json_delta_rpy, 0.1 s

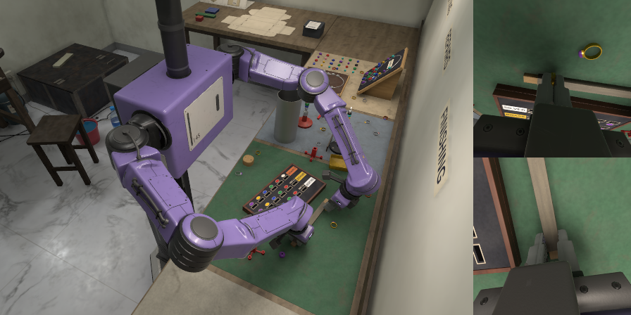R 473 -39 16, 5 25 -97, 98 -20 0, 19. L 529 125 32, -33 7 -94, -21 -98 1, 5. Base. Camera 563 -606 930, -34 62 -70, 88 47 -1

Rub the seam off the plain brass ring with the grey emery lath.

{"right": {"grip": 0.00}, "left": {"position": {"x": -5.9, "y": -8.8, "z": 2.3}, "rotation": {"roll": -0.4, "pitch": -1.1, "yaw": 0.1}, "grip": 0.00}}
